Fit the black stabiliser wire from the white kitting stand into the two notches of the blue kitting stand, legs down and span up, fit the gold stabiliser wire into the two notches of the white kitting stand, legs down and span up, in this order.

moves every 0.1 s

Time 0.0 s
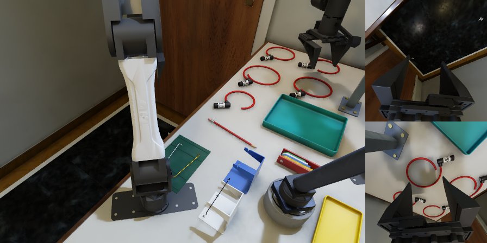C544 R618606423500600497401500485075 L471608401501600498401501485075

L500500500500500500493
L505500493500502500500
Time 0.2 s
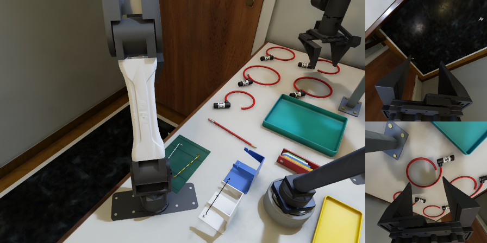C544 R618606423500600497401500485075 L471608400501600498401501486068

L512499483500505500492
L521498470500508500500
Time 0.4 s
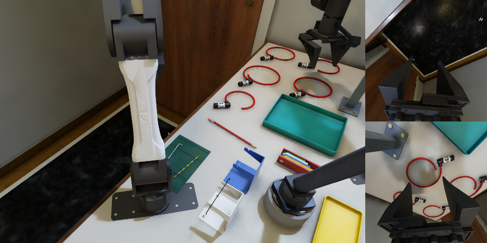C544 R618606423500600497401500485075 L474608397501600497401501489061

L530496462501512500493
L535496456501514500500
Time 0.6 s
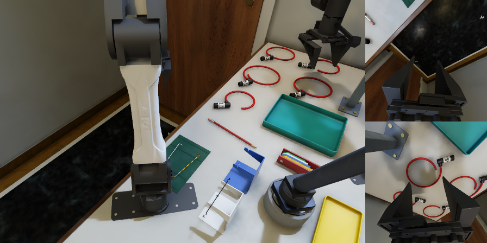C544 R618606423500600497401500485075 L481607389501600498400501497054

L535496453501515500493
L534497452501514500500
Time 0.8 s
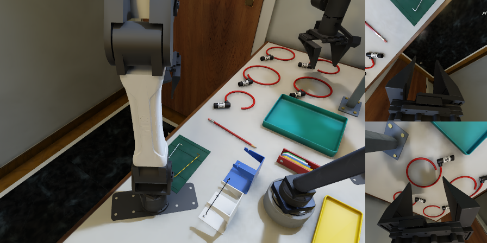C544 R618606423500600497401500485075 L486607383501600498400501505047

L534498451501514500493
L534499451500514500500
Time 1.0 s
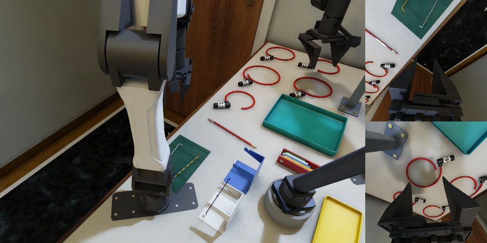C544 R618606423500600497401500485075 L494606372501600498401501516040

L535498451500514501492
L535497451500514501500
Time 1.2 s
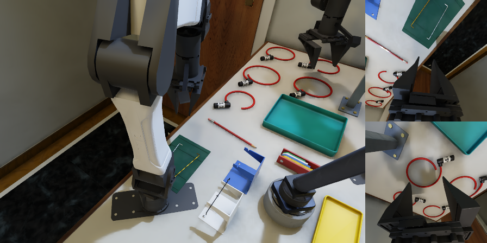C544 R618606423500600497401500485075 L500606365501600498403501523032

L533497450501514500493
L528499448500514500500
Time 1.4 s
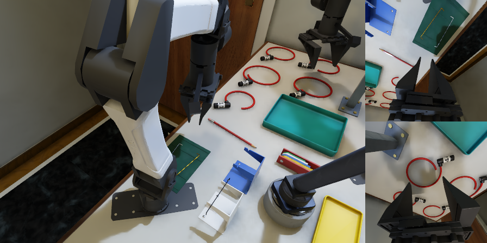C544 R618606423500600497401500485075 L507605356501600499405501532025

L523501444500514501495
L517502442500514501500
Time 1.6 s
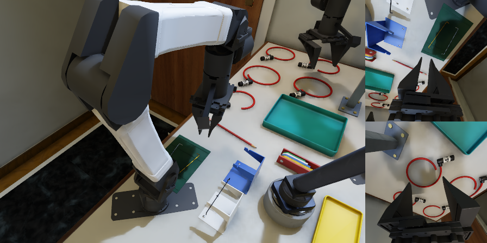C544 R618606423500600497401500485075 L513605346501600499409501541020

L511501441500514501500
L505501443500513501500
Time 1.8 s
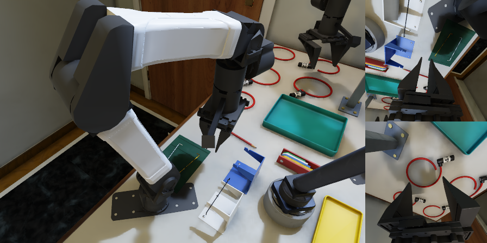C544 R618606423500600497401500485075 L516605336501600499413502550020

L502502445501513501500
L500503451501510501500
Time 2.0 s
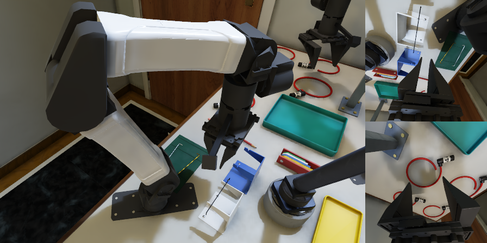C544 R618606423500600497401500485075 L518606323501600499419502559020

L499503458500506501500
L497505469
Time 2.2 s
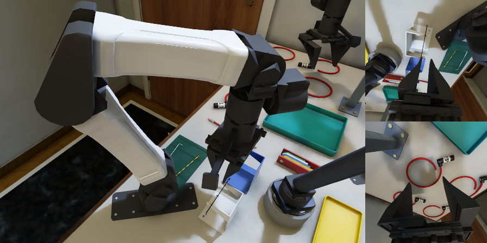C544 R618606423500600497401500485075 L518606315501600499421502561020

L496508481
L498509490
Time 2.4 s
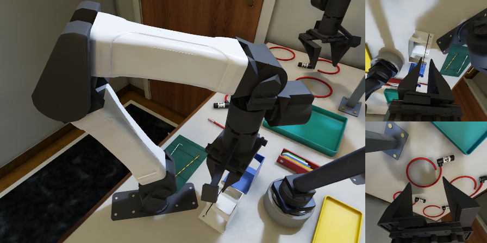C544 R618606423500600497401500485075 L518608312500600499421501562020

L499506496
L500503499
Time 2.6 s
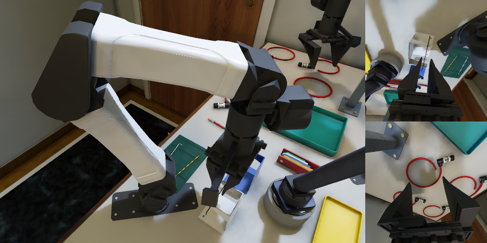C544 R618606423500600497401500485075 L518609311500600499421501562020

L500502500501501500500
hold
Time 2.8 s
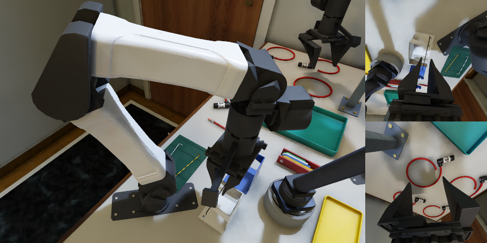C544 R618606423500600497401500485075 L518609311501600499422501562020

hold
hold
L500503501500499500493
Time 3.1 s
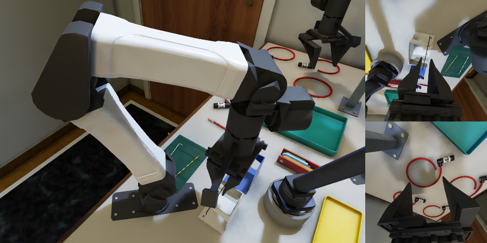C544 R618606423500600497401500485075 L518609311501600499422501562020

L500506501499499500500
L501508502499499500500
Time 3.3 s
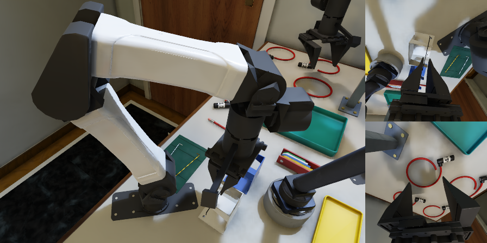C544 R618606423500600497401500485075 L518610311501600499421501562013

L501509502499499500500
L501510501
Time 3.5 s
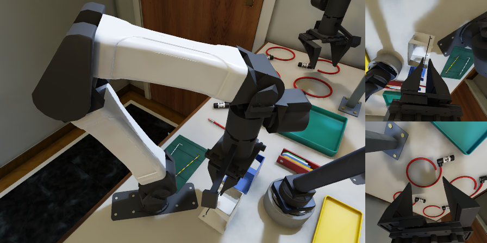C544 R618606423500600497401500485075 L518611312501600499421501561013

L501512500
L500511500
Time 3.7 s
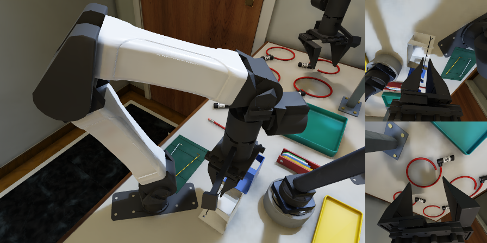C544 R618606423500600497401500485075 L518613312501600498421502561013

L500509500
hold
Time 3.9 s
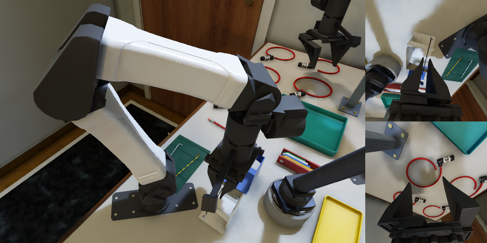C544 R618606423500600497401500485075 L518615312501600498421502561013

L500503500
hold
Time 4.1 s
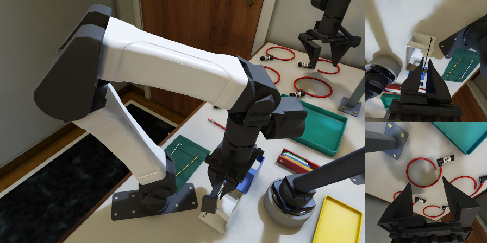C544 R618606423500600497401500485075 L518615312501600498421502561013

L500501500499500500487
hold
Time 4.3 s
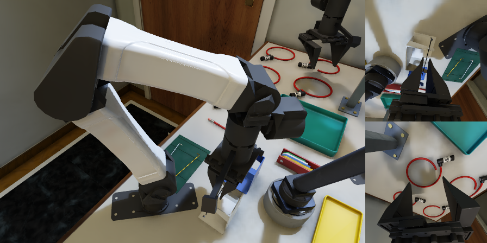C544 R618606423500600497401500485075 L518615312501600498421502561013

hold
hold
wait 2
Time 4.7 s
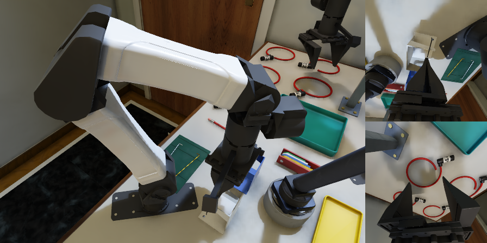C544 R618606423500600497401500485075 L519615312501600498421502561000

L498493500
L499484502
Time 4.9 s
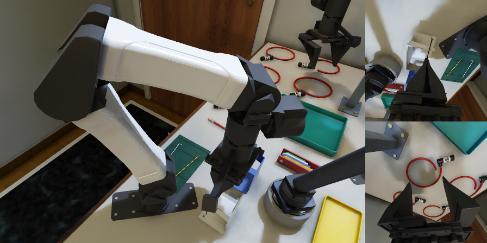C544 R618606423500600497401500485075 L518614312501600498421502561000

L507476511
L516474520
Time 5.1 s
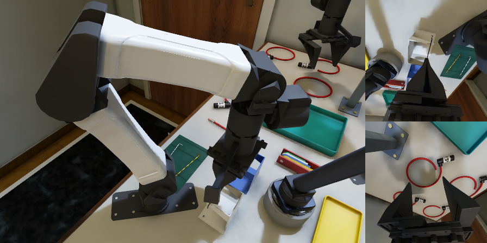C544 R618606423500600497401500485075 L520609314501600498421502561000

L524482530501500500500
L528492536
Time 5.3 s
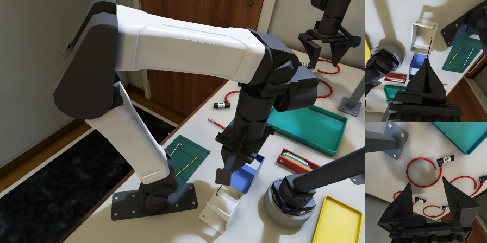C544 R618606423500600497401500485075 L524606320501600498421502561000

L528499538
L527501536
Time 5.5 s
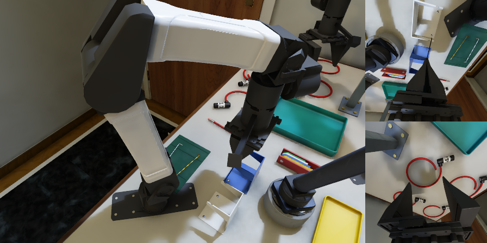C544 R618606423500600497401500485075 L529606327501600498421502561000

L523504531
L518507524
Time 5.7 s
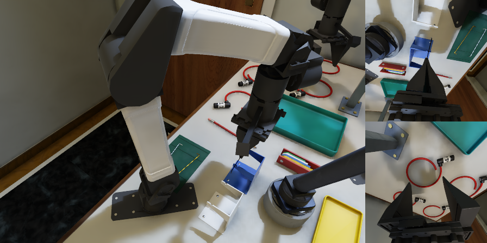C544 R618606423500600497401500485075 L533607333501600498421502561000

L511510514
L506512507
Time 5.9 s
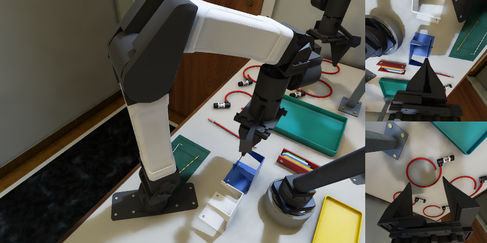C544 R618606423500600497401500485075 L535609335501600498421502561000

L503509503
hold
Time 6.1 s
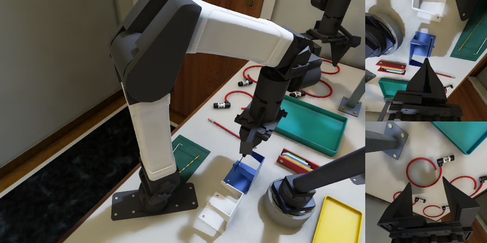C544 R618606423500600497401500485075 L536610335501600498421502561000

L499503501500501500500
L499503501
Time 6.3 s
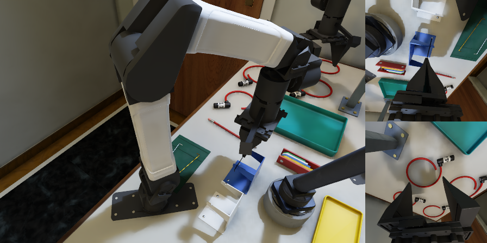C544 R618606423500600497401500485075 L536611335502600498421502562000

hold
hold
hold
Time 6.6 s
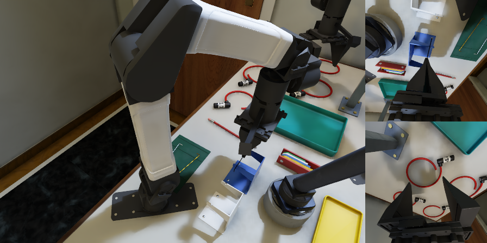C544 R618606423500600497401500485075 L536611335501600498421502562000

L500502501498500502500
L500504502496499503500
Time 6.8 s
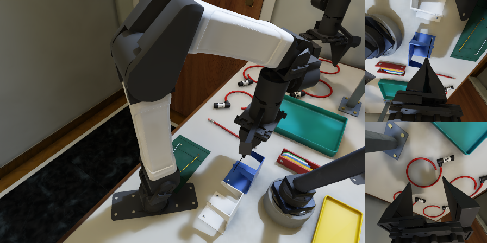C544 R618606423500600497401500485075 L535611335500600497421502561000

L500506502495499503500
L500506502496500502500
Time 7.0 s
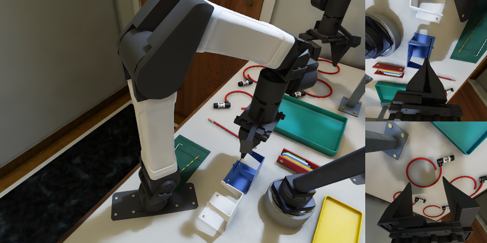C544 R618606423500600497401500485075 L535613336498600494421502561000

L500506501
L500507501499500501500
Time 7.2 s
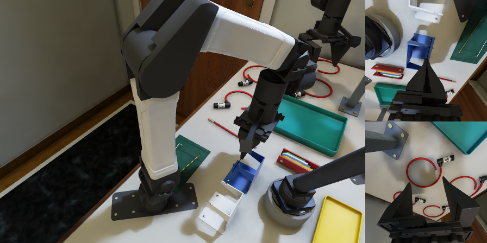C544 R618606423500600497401500485075 L535614336498600493421502561000

L500508501
L499508500
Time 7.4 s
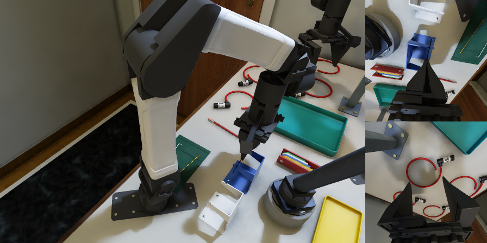C544 R618606423500600497401500485075 L536615336498600493421503561000

hold
hold
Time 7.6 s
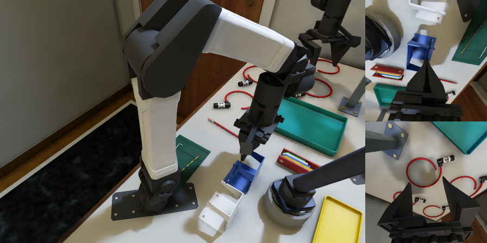C544 R618606423500600497401500485075 L536615336498600492421503561000

hold
hold
L498503501
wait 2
L498503501500500501514
hold
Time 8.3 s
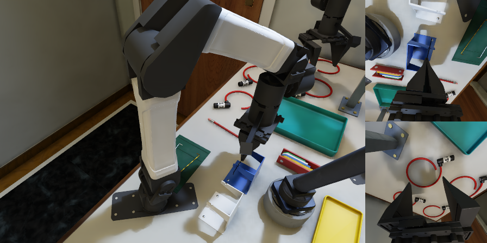C544 R618606423500600497401500485075 L536615336498600492421503561009

hold
hold
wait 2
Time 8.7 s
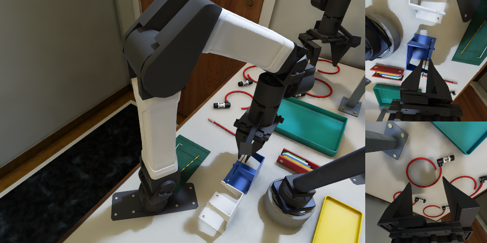C544 R618606423500600497401500485075 L536615336498600492421503561014

L499489501499500501506
L496477501498501502500
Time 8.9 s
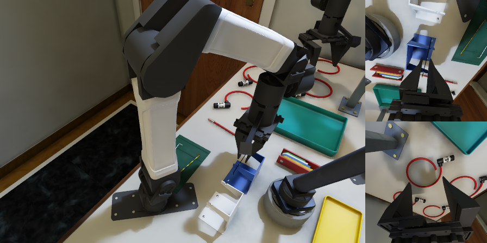C544 R618606423500600497401500485075 L535614335497600492421503561020

L482473505495503505500
L464480509492505507500
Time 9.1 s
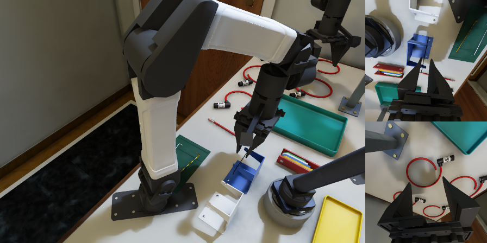C544 R618606423500600497401500485075 L533609336494599489422502562020

L451495512489506509500
L448509512489506509500
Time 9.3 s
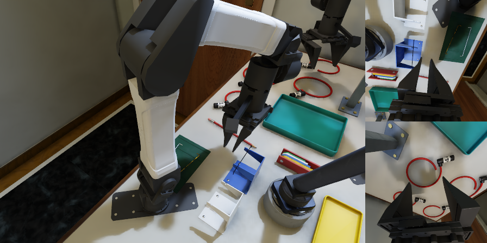C544 R618606423500600497401500485075 L524608338488598483424502565020

L451521511489506509500
L456527510489506508500
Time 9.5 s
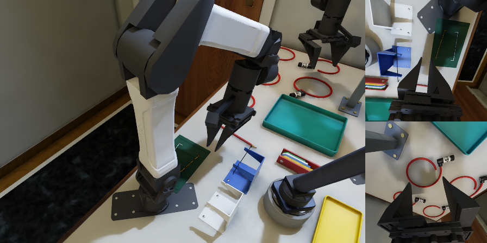C544 R618606423500600497401500485075 L514611340481595477426502568020

L465530506492504506500
L473528501495502504500
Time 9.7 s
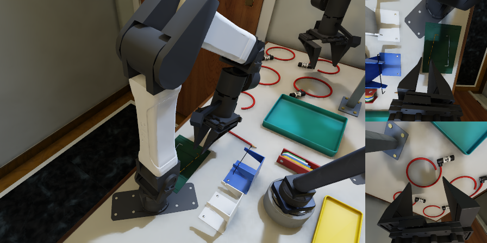C544 R618606423500600497401500485075 L507617342477593472428503570020

L482523498
L489518497
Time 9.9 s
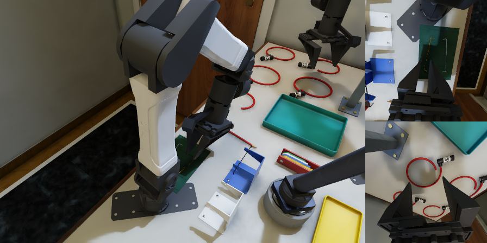C544 R618606423500600497401500485075 L504621341475592470429504570020

L494511497
L497506498
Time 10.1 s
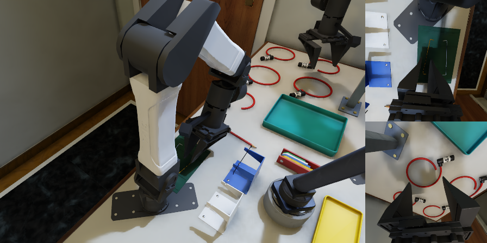C544 R618606423500600497401500485075 L503624341475592470429504570020

hold
hold
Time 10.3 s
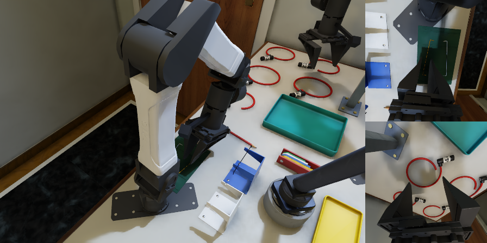C544 R618606423500600497401500485075 L503624340476592470429504570020

hold
L499501501500501501500
hold
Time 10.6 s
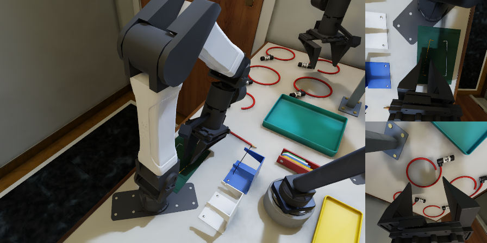C544 R618606423500600497401500485075 L503624340475592470429503570020

hold
hold
L498503500500501501493
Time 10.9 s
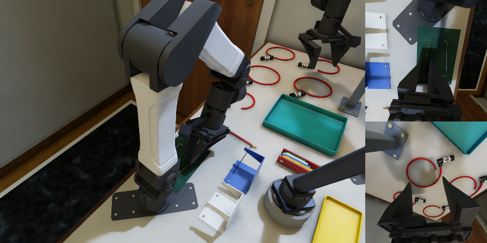C544 R618606423500600497401500485075 L503624341475592470429503570020

L497505499500502501500
L496508498500503501500
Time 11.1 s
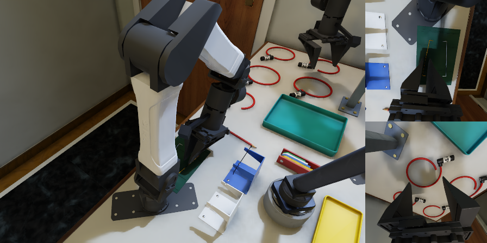C544 R618606423500600497401500485075 L502625340474592470429503571013

L497509498
L498511498
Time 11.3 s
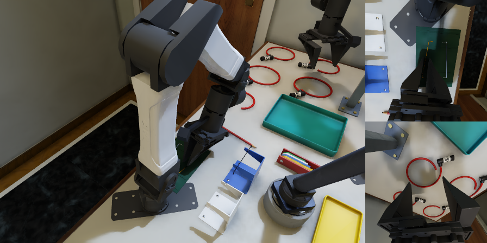C544 R618606423500600497401500485075 L502626340473592471431503572013

L499512499
L499511500
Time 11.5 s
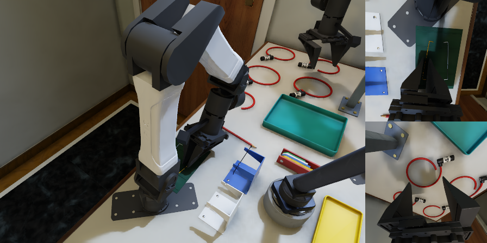C544 R618606423500600497401500485075 L502628340473592471430503572013

L499509500
L500506500
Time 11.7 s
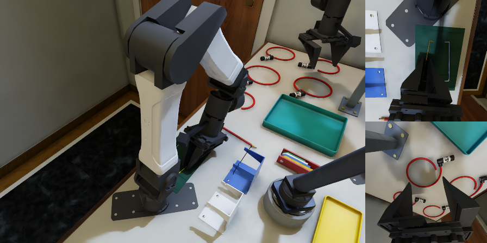C544 R618606423500600497401500485075 L502630340473592471430503572013

L499504500500501501487
hold
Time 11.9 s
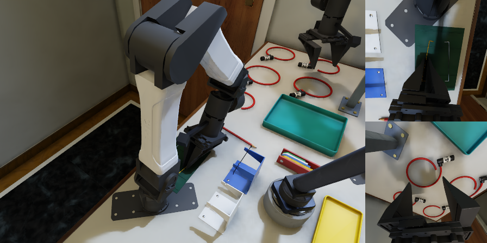C544 R618606423500600497401500485075 L502630340473592471431502572009

L500504500500501500500
hold
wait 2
